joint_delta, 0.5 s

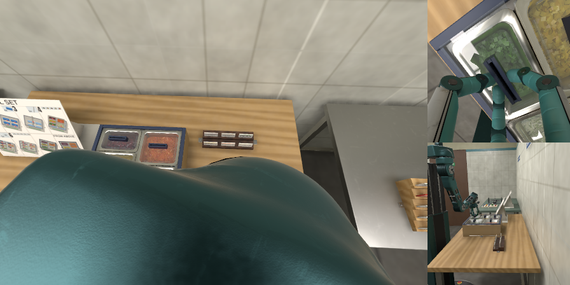R joints -97 17 96 30 -78 132, -33 453 143, -3 13 -99, 83 -55 -10, 14, tips 0 -13 149, 19 11 152, -11 6 149. Torso joints 775. Base. Camera 81 28 847, 35 20 -91, 49 -87 0

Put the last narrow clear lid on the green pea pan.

R486499495460497500486t500504498i485492493m507496496 B500500500
